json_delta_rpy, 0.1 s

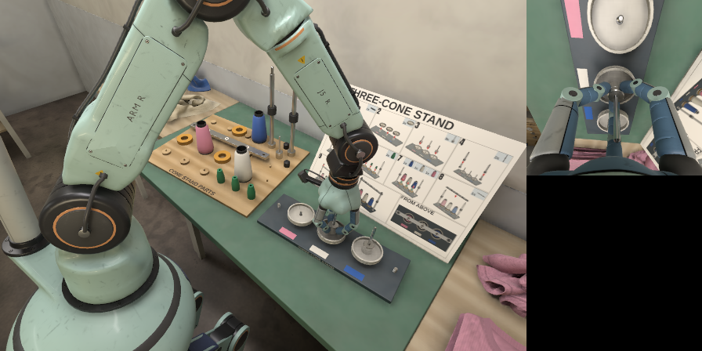R 306 -297 835, 0 0 -100, 85 -53 0, 17, tips 0 -14 146, 16 9 146, -15 9 146. Base. Camera -157 -409 1397, 62 42 -66, 55 -84 -1

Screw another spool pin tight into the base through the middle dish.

{"arm": {"rotation": {"roll": 0.0, "pitch": 0.0, "yaw": -11.9}, "grip": 0.01}}
